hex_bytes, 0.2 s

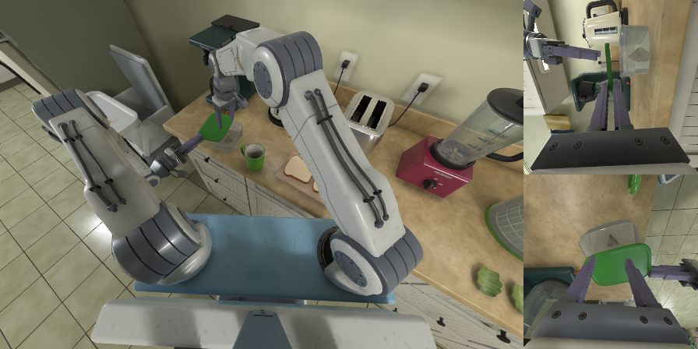R -146 497 551, -16 98 14, -66 0 -75, 54. L -257 541 499, 65 -3 76, 4 100 1, 8. Camera 621, 0 86 51, 100 0 0

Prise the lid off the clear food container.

80080080080080080051B6737F07427D27E8827FFE
